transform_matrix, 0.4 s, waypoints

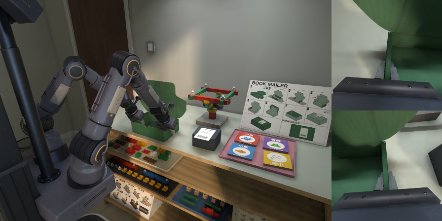R 549 -258 27, 54 0 -84, 0 -100 0, 10. L 553 -27 27, 53 0 -85, 0 -100 0, 12. Base. Camera -320 -838 579, 76 54 -37, 56 -82 -4
right matrix: 0.844 0.002 0.536 0.549 0.002 -1.000 0.000 -0.258 0.536 0.001 -0.844 0.027; gripper: 0.010
left matrix: 0.848 0.000 0.530 0.553 0.000 -1.000 -0.001 -0.027 0.530 0.001 -0.848 0.027; gripper: 0.012
base: 0.000 0.000 0.000

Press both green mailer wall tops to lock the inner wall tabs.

right matrix: 0.839 0.004 0.544 0.549 0.005 -1.000 -0.001 -0.260 0.544 0.004 -0.839 0.026; gripper: 0.025
left matrix: 0.841 0.000 0.541 0.553 -0.001 -1.000 0.001 -0.027 0.541 -0.002 -0.841 0.025; gripper: 0.025
